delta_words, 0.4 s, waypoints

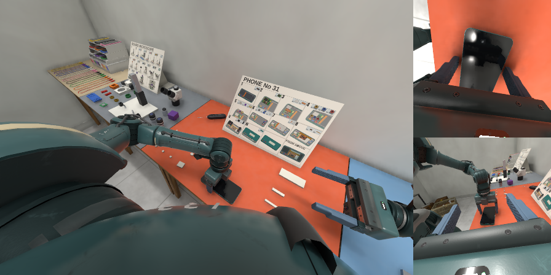R 279 338 144, -88 1 47, 47 0 88, 94. L 44 543 261, 0 100 0, 63 0 78, 90. Base. Head 28 47. Camera 559, 0 73 68, 100 0 0

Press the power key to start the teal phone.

L right 21 up 1 near 17 tipaway 0 B500500500
